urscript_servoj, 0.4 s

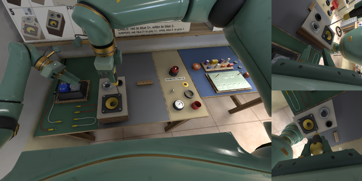R joints 107 2 -96 94 -110 100 -24, 389 63 279, 0 0 -100, 99 -11 0, 31. L joints 38 38 -14 83 150 -144 -164, 445 267 186, -25 -70 -67, -83 -20 52, 40. Torso joints 358. Base. Head -5 59. Camera 126 -5 597, 51 -4 -86, -9 -100 0
servoj([1.8760, 0.0361, -1.6836, 1.6488, -1.9200, 1.7478, -0.4102]) # right
rq_move(182) # right
servoj([0.6659, 0.6608, -0.2479, 1.4434, 2.6140, -2.5123, -2.8572]) # left
rq_move(163) # left
set_torso([0.358])
set_base([0.000, 0.000, 0.0000])
set_head([-0.0852, 1.0364])

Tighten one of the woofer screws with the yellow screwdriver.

servoj([1.9287, 0.0359, -1.7287, 1.6688, -1.8420, 1.6781, -1.3614]) # right
rq_move(253) # right
servoj([0.6667, 0.6632, -0.2486, 1.4477, 2.6168, -2.5110, -2.8543]) # left
set_torso([0.357])
set_base([0.000, 0.000, 0.0001])
